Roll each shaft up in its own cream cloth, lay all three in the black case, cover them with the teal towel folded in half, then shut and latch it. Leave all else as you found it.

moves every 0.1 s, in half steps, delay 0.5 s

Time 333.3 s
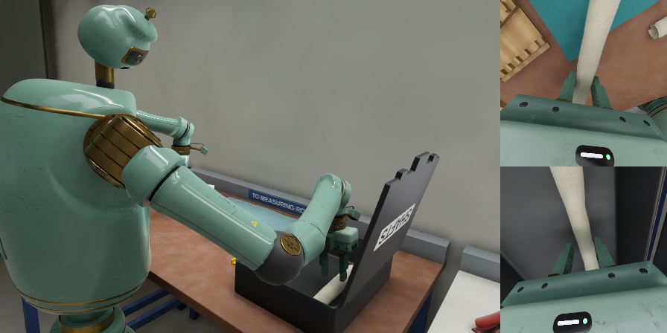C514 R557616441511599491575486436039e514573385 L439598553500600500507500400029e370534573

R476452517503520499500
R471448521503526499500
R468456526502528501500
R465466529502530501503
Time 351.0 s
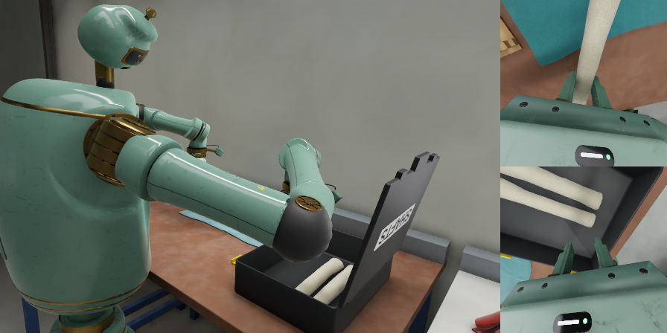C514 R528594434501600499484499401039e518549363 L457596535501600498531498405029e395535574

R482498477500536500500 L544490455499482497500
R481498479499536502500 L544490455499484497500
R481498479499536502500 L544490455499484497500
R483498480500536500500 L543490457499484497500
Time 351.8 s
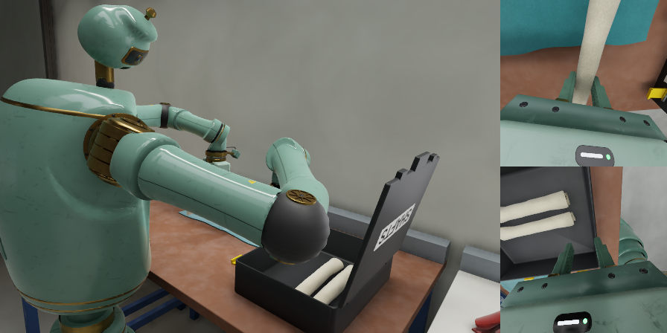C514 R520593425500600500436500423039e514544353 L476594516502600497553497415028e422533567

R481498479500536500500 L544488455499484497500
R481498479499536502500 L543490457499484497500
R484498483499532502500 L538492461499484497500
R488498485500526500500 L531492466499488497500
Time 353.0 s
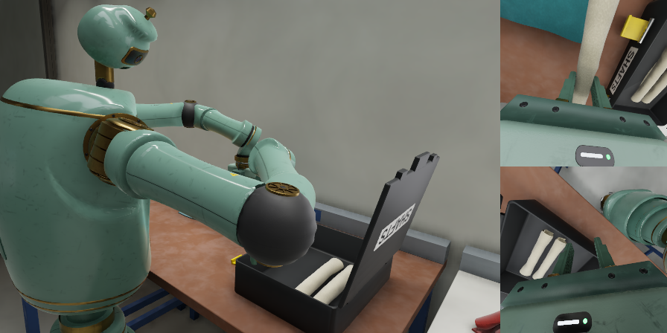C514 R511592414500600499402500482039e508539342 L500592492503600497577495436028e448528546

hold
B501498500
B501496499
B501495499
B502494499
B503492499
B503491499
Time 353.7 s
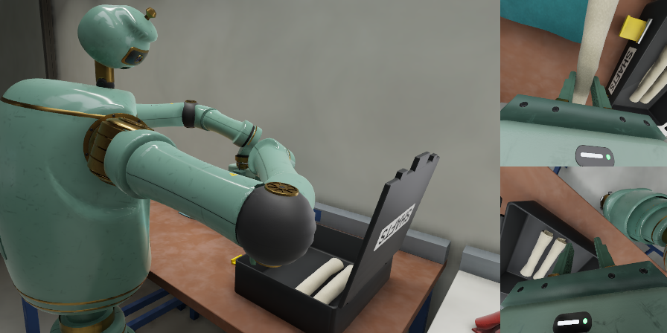C514 R511592414500600500401500483039e507539342 L500592492504600497577495436028e448528546

B503491499
B503490498
B503490498
B503490498
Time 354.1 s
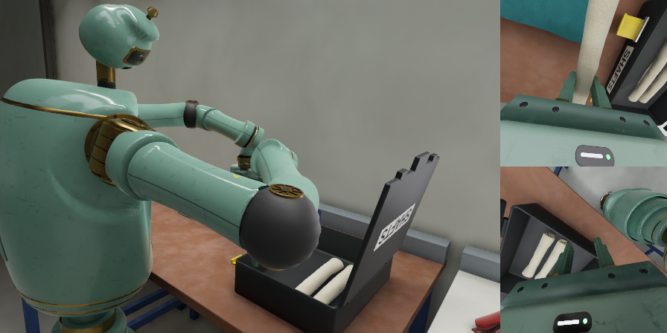C514 R512592412500600500401500483039e509539340 L502592490504600497577495436028e450528544

B503491498
B502491499
B502492499
B502493499
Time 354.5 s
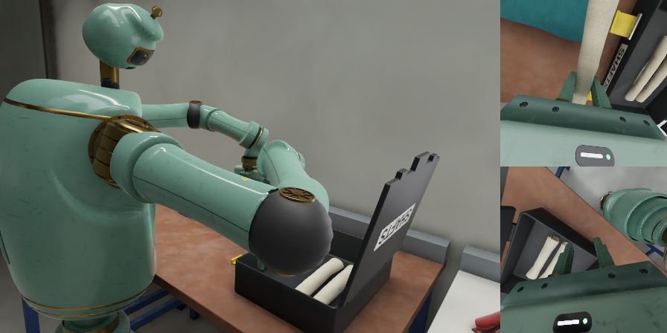C514 R515592409500600500401500484039e511539337 L505592487504600496576495436028e454528541

B502494499
B501495499
hold
B501499500
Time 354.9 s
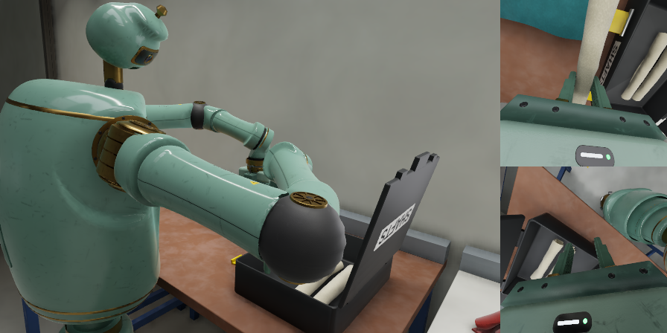C514 R518592405500600500401500484039e514539333 L508592484504600496576495435028e457528538

B501498500
B501495499
B502495499
hold
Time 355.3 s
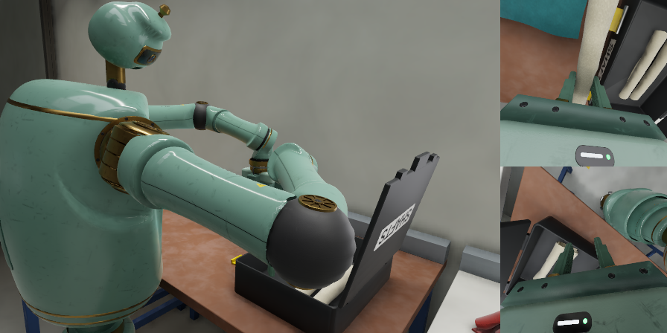C514 R520592403500600500401500484039e515539331 L510592481504600496576495435028e459528536

hold
hold
hold
hold
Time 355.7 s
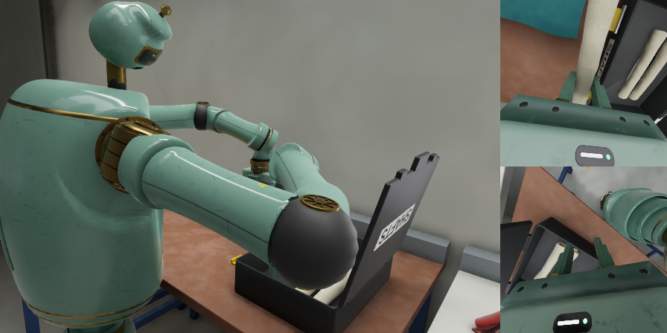C514 R521592403500600500401500484039e516539330 L511592481504600496576495435028e460528535

hold
hold
hold
hold
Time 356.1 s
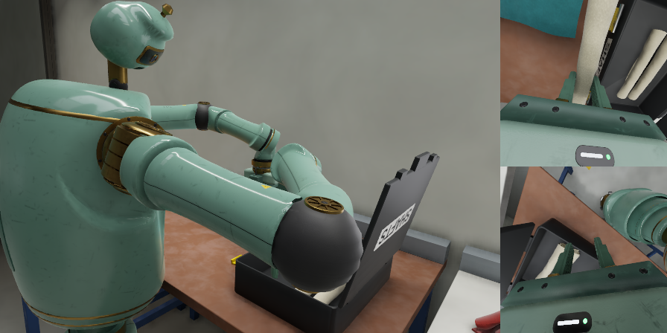C514 R521592402500600500401500485039e517539330 L512592480504600496576495435028e461528535

hold
L505494494
L515494485
L527496474499500497500
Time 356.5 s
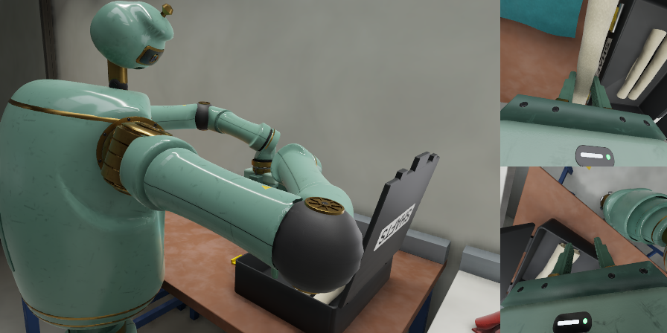C514 R522592402500600500401500485039e517539330 L512592480504600496576495435028e461528535

L539496464497500496500
L546496459497500496500
L547496457498500495500
L547500457498498495500
L543502459498498495500
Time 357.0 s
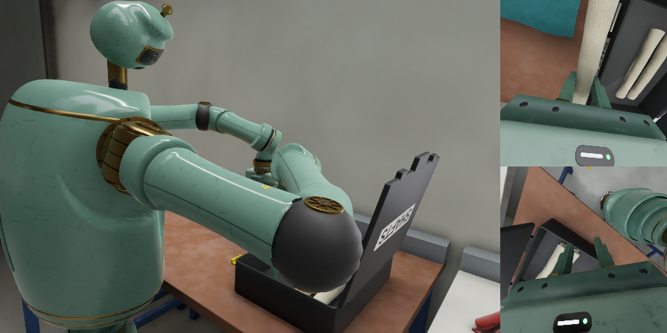C514 R521592402500600500401500485039e517539330 L513592479504600496576495435028e462528533

L539512464
L531522471499500497500
L522536480
L513546489
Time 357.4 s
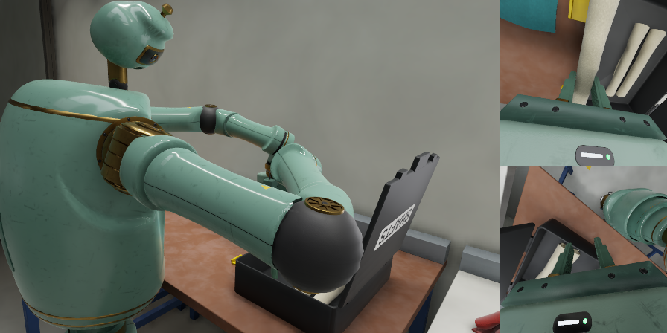C514 R522592402500600500401500485039e517539330 L523592471506600495576492435028e468530524

L505552494
L502552496
L498546499
L498542499
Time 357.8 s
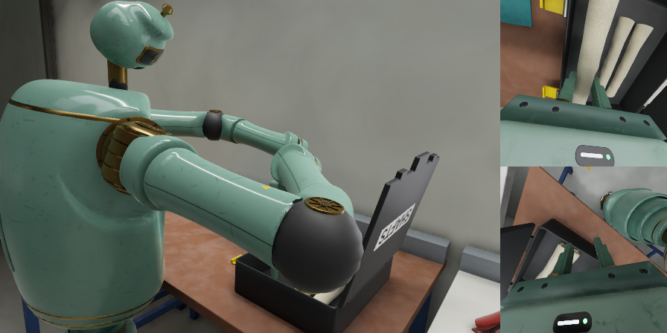C514 R522592402500600500401500485039e517539330 L531596463507600493576490436028e473534514

L500534500
L502530496
L505520494
L507516490
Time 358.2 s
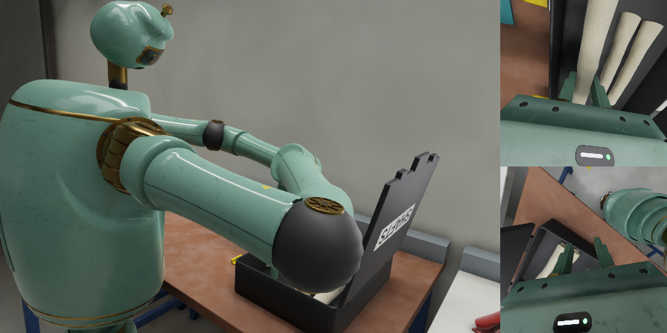C514 R522592402500600500401500485039e517539330 L533607461508599493576490436028e473541510

L510508489
L513508489
L513504489
L510504489
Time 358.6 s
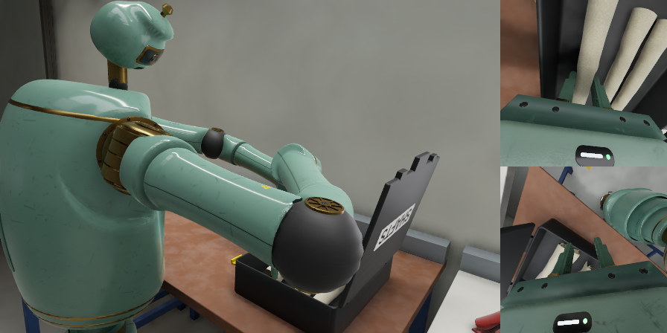C514 R522592402500600500401500485039e517539330 L534616461508599493576490436028e473547508

L508502493
L505500494
hold
hold
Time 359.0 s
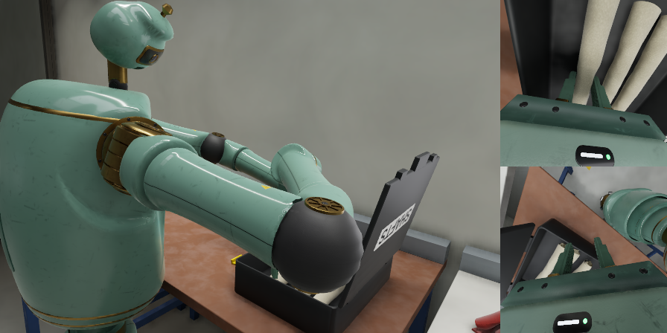C514 R522592402500600500401500485039e517539330 L536620459508599493576490436028e474549503

hold
hold
L500496500
L500498500
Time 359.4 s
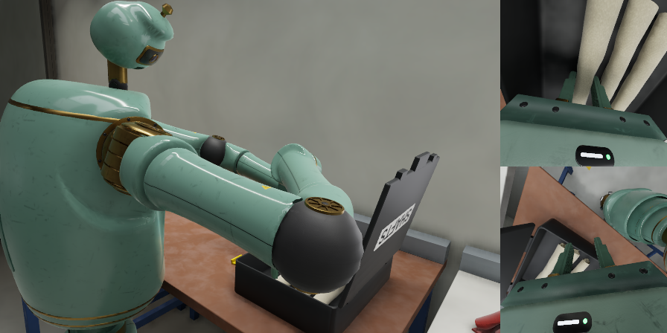C514 R522592402500600500401500485039e517539330 L538622457508599493576490436028e474551499

L498500499
L498500499
L498502499
L498502499
L498500499
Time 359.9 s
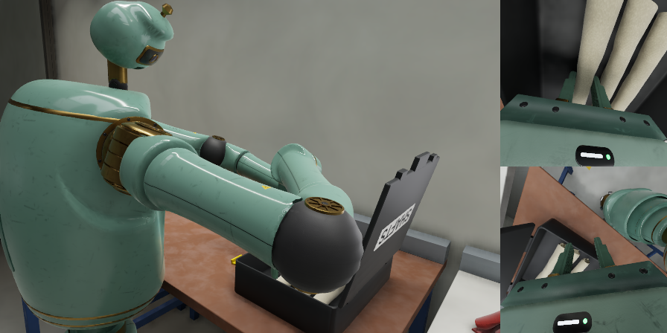C514 R522592402500600500401500485039e517539330 L538622457508599493576490436028e474551499

L497502501
L499504502
L500494500
L498494499
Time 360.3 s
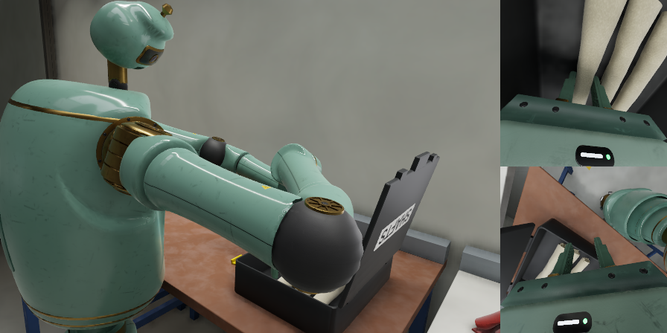C514 R522592402500600500401500485039e517539330 L538623457508599493576490436028e474551498

hold
hold
hold
hold
L500496500
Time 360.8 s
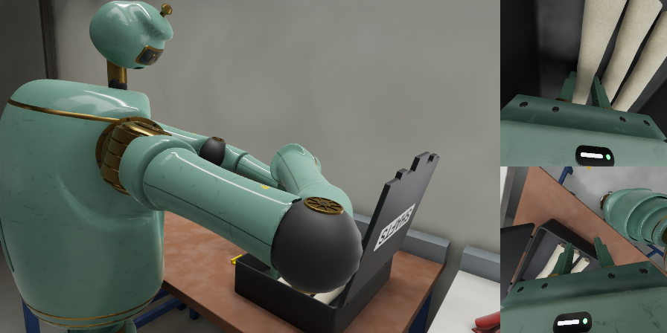C514 R521592402500600500401500485039e517539330 L538623457508599493576490436028e474552498

hold
L498498499500502500500
L497498501500502500507
hold
L500502500500500500510
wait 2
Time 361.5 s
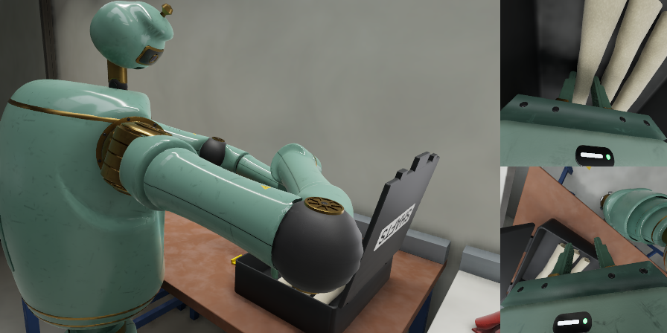C514 R521592402500600500401500485039e517539330 L538623457508599493576490436028e474552498

hold
hold
L497498501500500500492
hold
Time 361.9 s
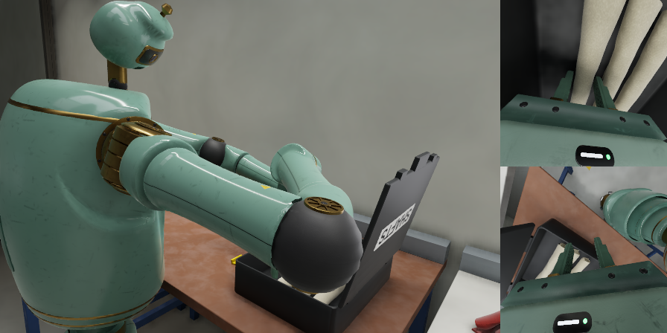C514 R521592402500600500401500485039e517539330 L538624457508599493575490435039e474552498

hold
L500500500500500500505
L500498500
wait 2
L500496500
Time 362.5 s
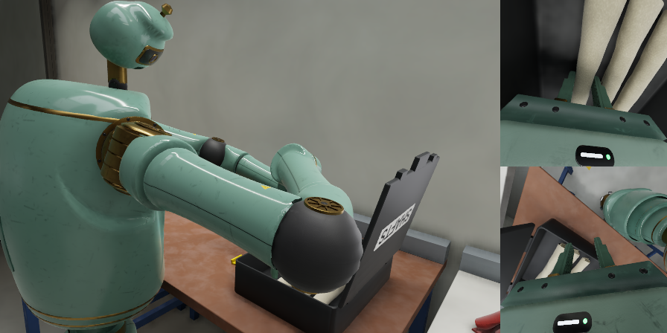C514 R521592402500600500401500485039e517539330 L538624457508599493575490435031e474552498

L497488501
L497480501
L497472501
L496470503
L496474503
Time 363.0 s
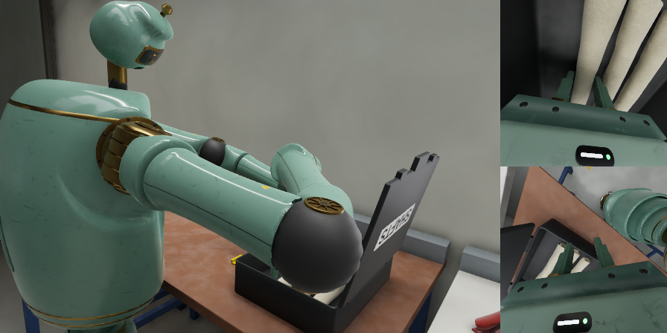C514 R521592402500600500401500485039e517539330 L538624457508599493575490435036e474552498

L499482502
L498490499
hold
hold
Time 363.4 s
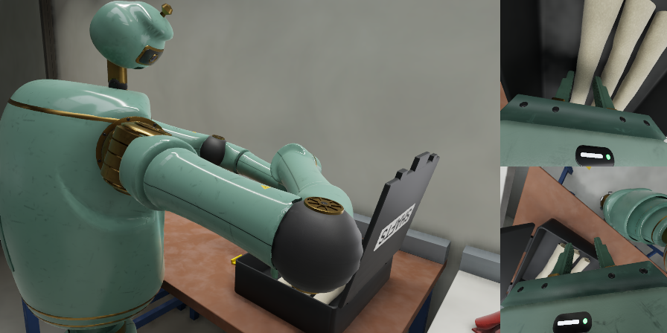C514 R521592402500600500401500485039e517539330 L538620457508599493575490435036e474550500

hold
hold
hold
L499500502
